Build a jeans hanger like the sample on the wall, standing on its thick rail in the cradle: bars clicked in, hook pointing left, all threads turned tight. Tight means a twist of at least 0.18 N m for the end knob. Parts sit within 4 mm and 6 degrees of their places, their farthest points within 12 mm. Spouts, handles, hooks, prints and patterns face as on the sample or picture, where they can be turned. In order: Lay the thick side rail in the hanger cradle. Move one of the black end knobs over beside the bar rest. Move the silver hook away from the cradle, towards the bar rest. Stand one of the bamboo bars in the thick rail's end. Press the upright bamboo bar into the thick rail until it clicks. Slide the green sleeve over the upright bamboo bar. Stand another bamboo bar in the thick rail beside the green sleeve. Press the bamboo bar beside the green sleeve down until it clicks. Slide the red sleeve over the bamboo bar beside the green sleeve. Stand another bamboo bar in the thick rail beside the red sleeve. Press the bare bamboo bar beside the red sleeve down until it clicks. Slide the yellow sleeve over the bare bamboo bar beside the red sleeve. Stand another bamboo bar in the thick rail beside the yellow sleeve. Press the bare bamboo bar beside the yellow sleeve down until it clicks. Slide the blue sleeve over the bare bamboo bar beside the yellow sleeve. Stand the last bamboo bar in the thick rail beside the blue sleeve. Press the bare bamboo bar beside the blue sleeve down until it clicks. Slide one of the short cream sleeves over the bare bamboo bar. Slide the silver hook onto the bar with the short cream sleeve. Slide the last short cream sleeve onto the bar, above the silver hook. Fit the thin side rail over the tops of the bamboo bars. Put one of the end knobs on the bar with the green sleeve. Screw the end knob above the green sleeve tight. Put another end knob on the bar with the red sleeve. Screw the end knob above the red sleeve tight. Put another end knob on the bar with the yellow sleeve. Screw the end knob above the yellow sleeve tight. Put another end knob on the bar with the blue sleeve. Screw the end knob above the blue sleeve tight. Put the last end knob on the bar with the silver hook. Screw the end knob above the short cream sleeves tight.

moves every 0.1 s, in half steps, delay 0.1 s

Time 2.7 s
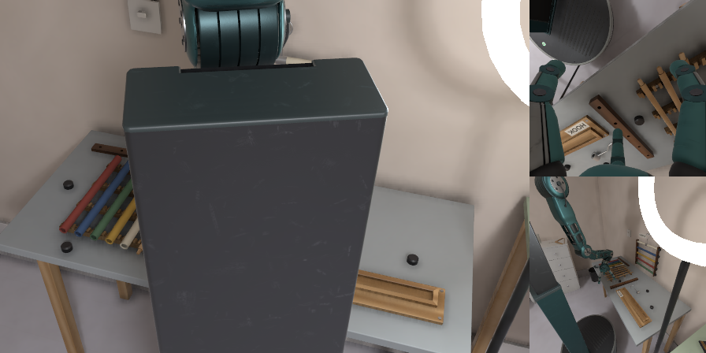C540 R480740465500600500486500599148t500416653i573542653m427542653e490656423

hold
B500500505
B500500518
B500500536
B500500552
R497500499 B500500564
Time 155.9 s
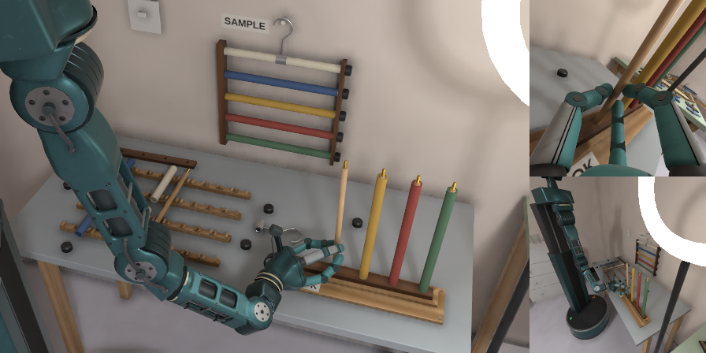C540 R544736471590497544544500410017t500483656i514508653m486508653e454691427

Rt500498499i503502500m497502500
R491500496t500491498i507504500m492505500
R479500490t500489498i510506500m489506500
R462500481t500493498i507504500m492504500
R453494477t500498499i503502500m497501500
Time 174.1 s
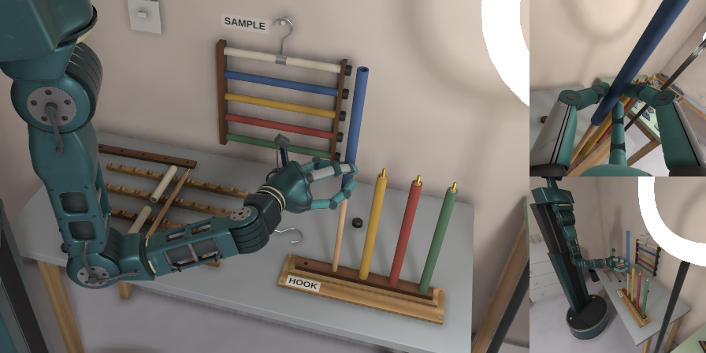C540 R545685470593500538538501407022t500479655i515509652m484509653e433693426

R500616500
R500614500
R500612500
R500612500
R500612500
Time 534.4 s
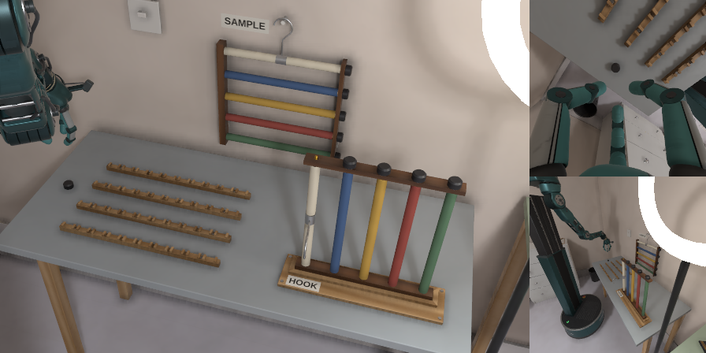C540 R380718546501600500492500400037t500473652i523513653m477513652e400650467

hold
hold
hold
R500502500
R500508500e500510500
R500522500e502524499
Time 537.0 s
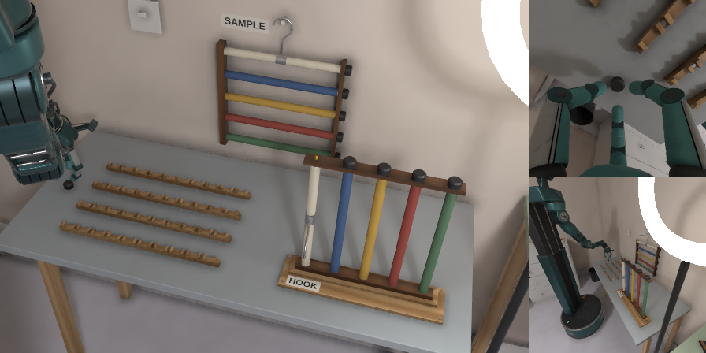C540 R378748546500600499493499400037t500473652i523513653m477513652e399674469

R498538501503500501500
R500530500
R499522498
R500510500
hold
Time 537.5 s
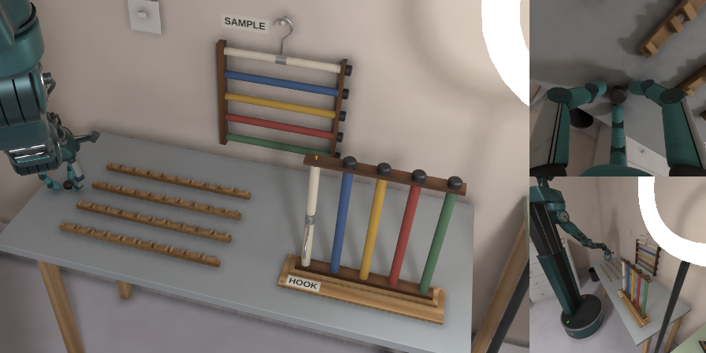C540 R378756546500600500494500400037t500473652i523513652m477513652e398671472

hold
Rt500502500i498499500m502499500
Rt500504500i496498500m504498500
Rt500504500
Rt500504500i496498500m504498500
Rt500504500i496498500m504498500
Rt500504500i496498500m504498500
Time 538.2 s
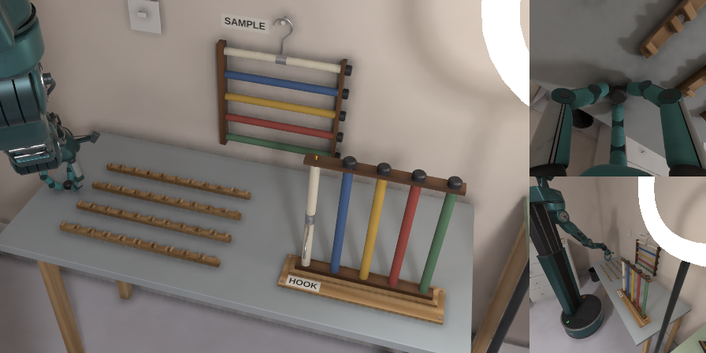C540 R378756546500600500493500400028t500478652i520511652m481511652e398671472

Rt500504500i496498500m504498500
Rt500504500i496498500m504498500
Rt500503499i495497498m505497498
Rt500509495i488493493m512493493
Rt500514492i481489488m519489488
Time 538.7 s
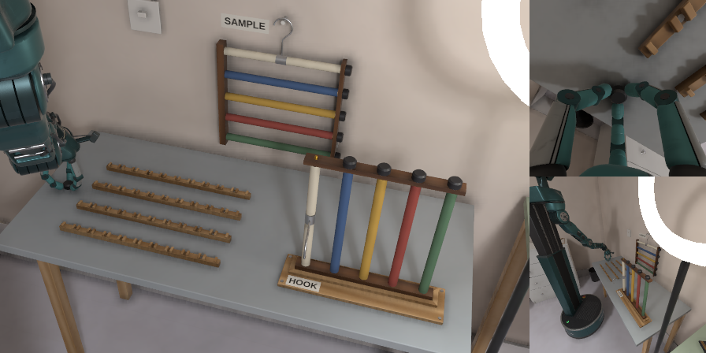C540 R378756546500600501494501400022t500481653i517510653m483510653e398671472

Rt500515492i481489488m519489488
R502500499t500514493i482489489
R500492500
R500480500
R500460500m518490490
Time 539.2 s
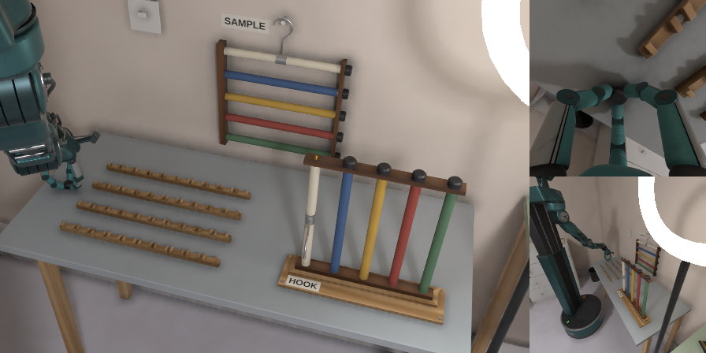C540 R378756546500600500493500400019t500483651i516509651m485509651e398671472

R500448500
R500454500
R500468500
R501486497
hold
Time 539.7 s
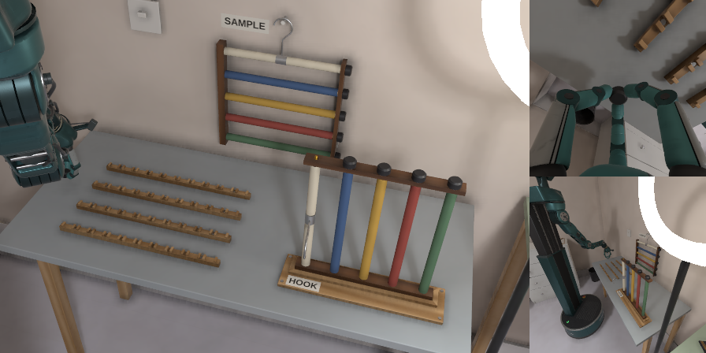C540 R378746546500600501493501400019t500483651i516509651m485509651e400674468

hold
hold
B496500500
B485500500
R498498501 B474500500
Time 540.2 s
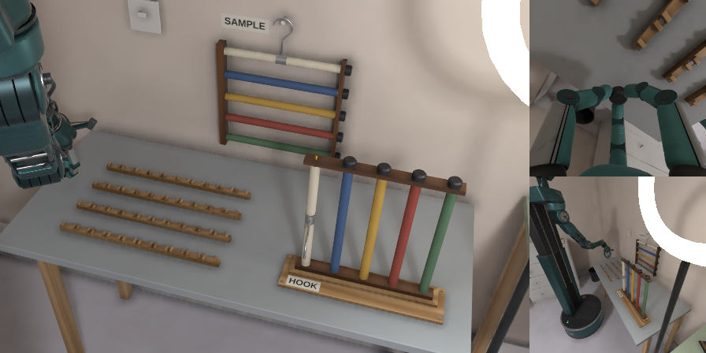C540 R377745545499600500493500400019t500483651i516509651m485509651e398675466

B471500500
B481500500
hold
hold
hold
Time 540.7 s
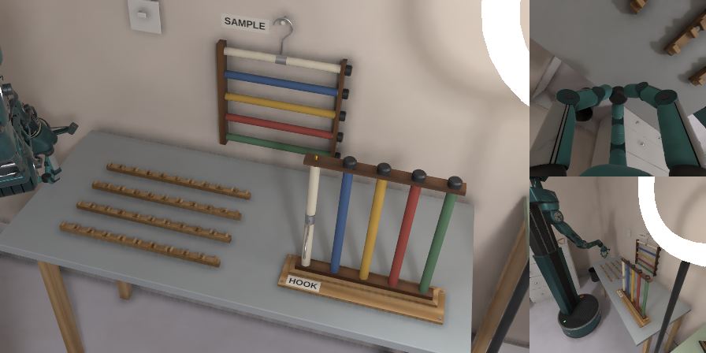C540 R369745540500600501493501400019t500483651i516509651m485509651e391675461

hold
R496498496
hold
hold
hold
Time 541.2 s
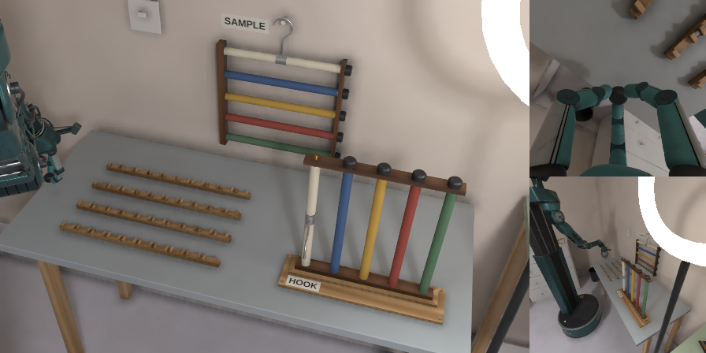C540 R370745540500600501493501400019t500483651i516509651m485509651e392675461

hold
R500494500
R497482499e500482500
R499466498e500464500
R500454500e500452500
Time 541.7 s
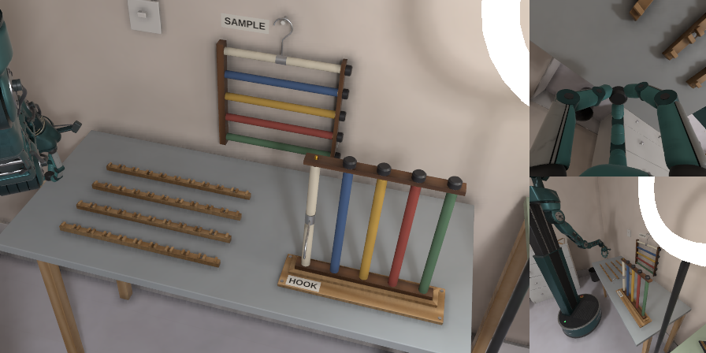C540 R370741540500600501493500400019t500483651i516509651m485509651e392671461

R502446499e501456497
R500446500e501458497
R500452500e500458500
R500458500e500456500
R500456500e500456500
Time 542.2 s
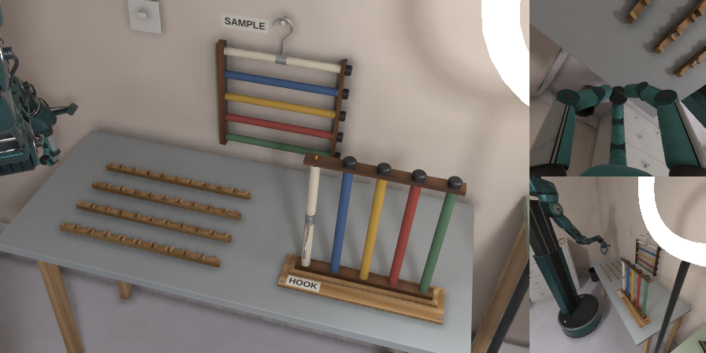C540 R370729540500600500493500400019t500483651i516509651m485509651e392660461

R500456500e500456500
R500458500e500456500
R500458500e500456500
R500462500e500456500
R500472500e499458503
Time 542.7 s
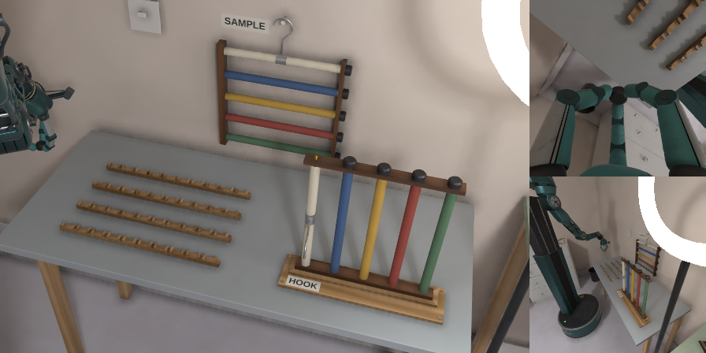C540 R370718540500600501493500400019t500483651i516509651m485509651e392649461

Re499474503
hold
hold
hold
hold
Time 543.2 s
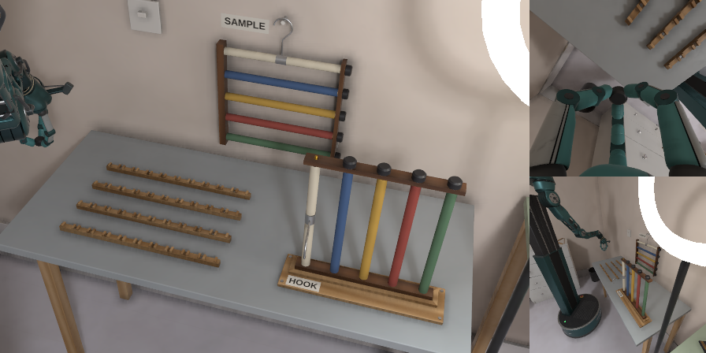C540 R370716540500600500493500400019t500483651i516509651m485509651e392646462

R511496495500502500500
R525490492500506500500
R548484485500512500500
R570476478498516501500
R589470471497520499500
R600464468497524499500
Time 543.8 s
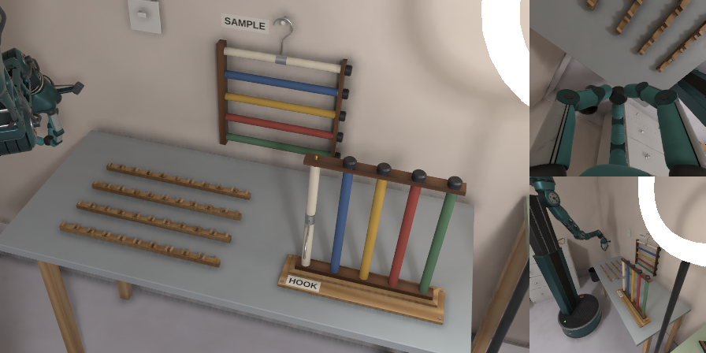C540 R381712537499600500484500401019t500483651i516509651m485509651e398651455

R605464463499526498500
R606462462499524498500
R605462463497524499500
R605462463498524501500
R606462462500524500500
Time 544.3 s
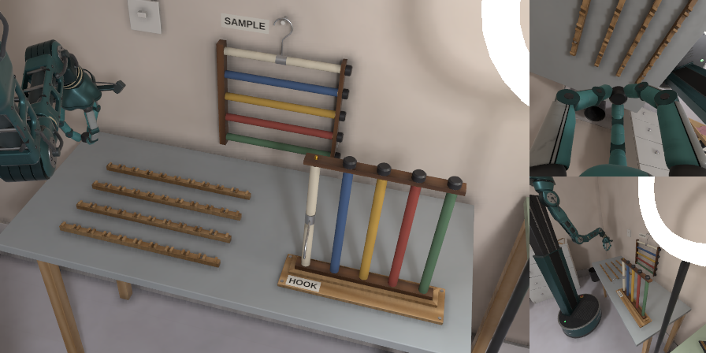C540 R405704529499600499465499406019t500483651i516509651m485509651e406655447

R605462461499524498500
R604460461499526498500
R604462461497526499500
R602462462497524499500
R604460461499524498500
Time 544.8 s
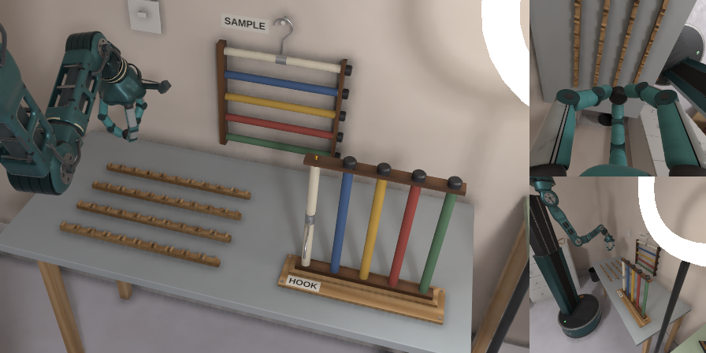C540 R432694519499600499445499416019t500483651i516509651m485509651e414657443

R603460460499524498500
R605462459499524498500
R603462460499524498500
R602460458500524500500
R602460458500524500500
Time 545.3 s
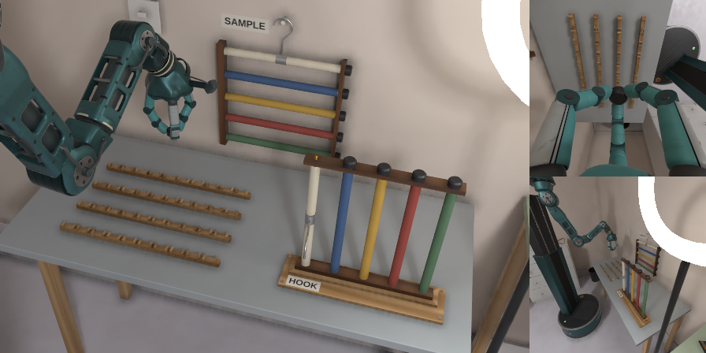C540 R462683508499600499427499431019t500483651i516509651m485509651e425655444

R602462458499524498500
R604462457499524498500
R604462457499524498500
R603464455500524500500
R603466455502524499500
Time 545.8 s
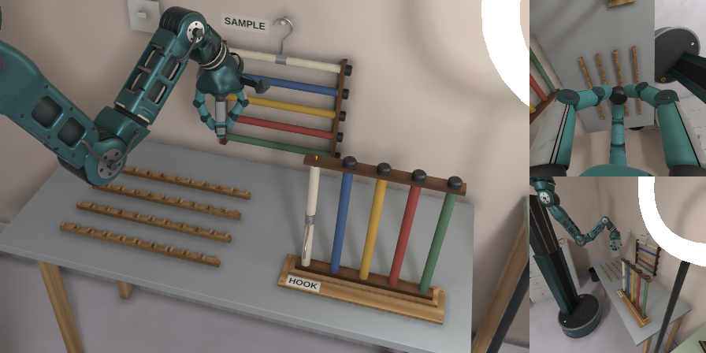C540 R488673497499600500414499449019t500483651i516509651m485509651e439650446

R602468453501522497500
R602470453499522498500
R603476451499522498500
R602484449499520498500
R592496452499518498500
